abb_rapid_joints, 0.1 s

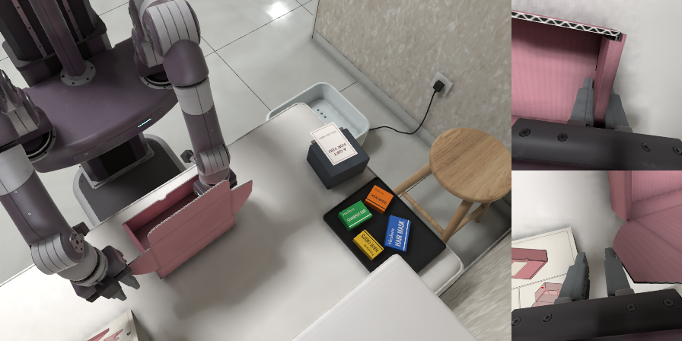R joints 4 25 9 97 20 40 -20, 514 -173 832, 19 21 -96, -4 98 20, 24. L joints -12 25 22 105 1 27 13, 415 113 718, 0 0 -100, -3 100 0, 14. Torso joints 520. Base. Camera 843 -112 1754, -37 30 -88, 60 80 2
T_ROB_R: MoveAbsJ [4.1,24.7,9.3,97.3,19.9,39.9,-19.7], vmax, fine, tool0;
T_ROB_R: g_MoveTo 24.1;
T_ROB_L: MoveAbsJ [-11.8,25.3,22.5,105.3,0.7,26.8,13.1], vmax, fine, tool0;
T_ROB_L: g_MoveTo 13.7;
Set_torso [519.8];
Set_base [0.0,0.0,0.0];

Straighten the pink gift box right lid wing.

T_ROB_R: MoveAbsJ [2.2,19.5,11.4,103.9,21.3,35.9,-19.7], vmax, fine, tool0;
T_ROB_R: g_MoveTo 26.5;
T_ROB_L: MoveAbsJ [-12.2,26.0,22.5,104.8,0.0,26.9,13.7], vmax, fine, tool0;
T_ROB_L: g_MoveTo 8.9;
